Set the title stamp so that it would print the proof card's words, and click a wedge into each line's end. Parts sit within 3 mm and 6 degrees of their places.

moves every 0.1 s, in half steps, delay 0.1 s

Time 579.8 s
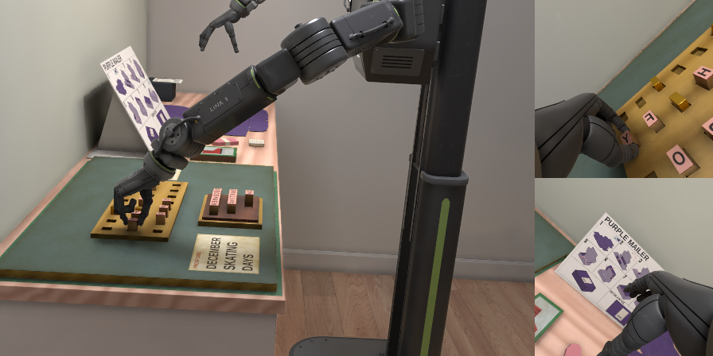C517 R462552753500600500400500499081t513490603i518589604m503590605r489590602l476588586e543464774 L435615564500600500600500500007t513475604i513449605m506463560r492466554l482467549e518526553

L507446505t501488497m500500497l501500498
L515432511r500500498l500500498e524464477
L534438523m500500497r500500498l500500498e531462473
L556452541e542474468
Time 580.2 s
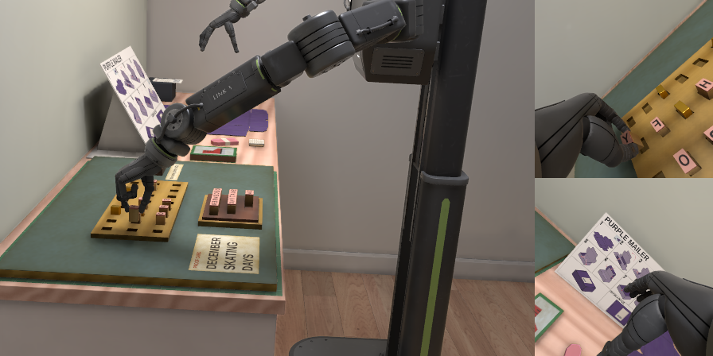C517 R462552753500600500400500499081t513490603i518589604m503590605r489590602l476588586e543464774 L436607564499600500600501500006t513475604i513449605m506463557r492467551l482467546e520523551

L578470559m500500498r500500498l500499498
L595482570
L605488578m500500498r500499498
L609494581
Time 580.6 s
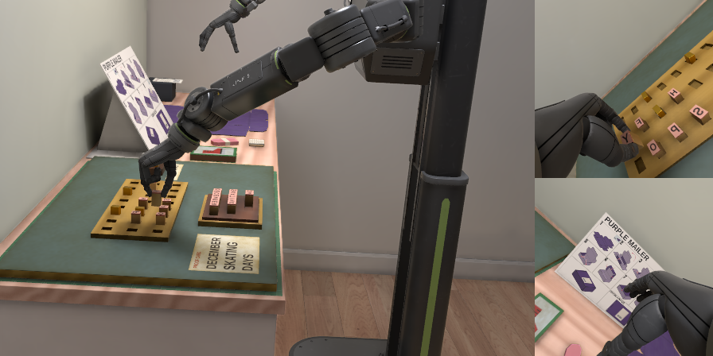C517 R462552753500600500400500499081t513490603i518589604m503590605r489590602l476588586e543464774 L447602573500600500600500500006t513475604i513449605m506463555r492467549l482466544e528520545

L610496583
L610498583
L612500584m500499499r500499499l500499499
L612500584
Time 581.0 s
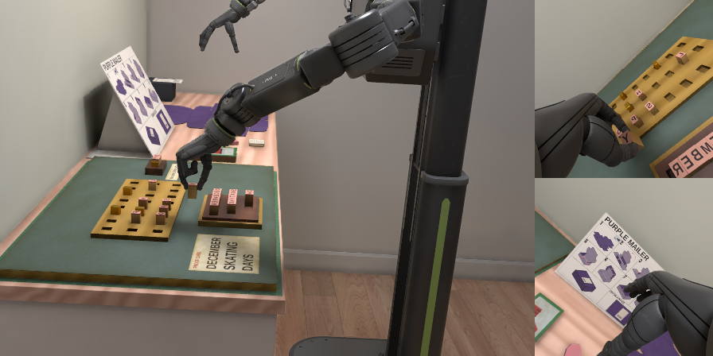C517 R462552753500600500400500499081t513490603i518589604m503590605r489590602l476588586e543464774 L464601585499600500600501500006t513475604i513449605m506463554r492466548l482466544e537521542

L612500582e514508497
L609500581
L602502574r499499499
L588506565
